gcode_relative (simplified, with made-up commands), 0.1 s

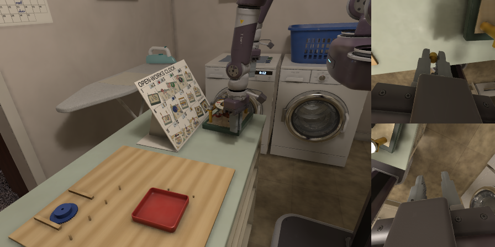R 454 -279 183, 0 0 -100, 59 -81 0, 29. L 410 109 77, 0 -1 -100, -29 -96 1, 14. Base. Camera 207 851 478, 44 -78 -44, -89 -46 -6

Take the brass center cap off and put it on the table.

T2 G91 G1 X-1.3 Y2.8 Z-15.8 A0.2 B0.0 C0.5 S0.5
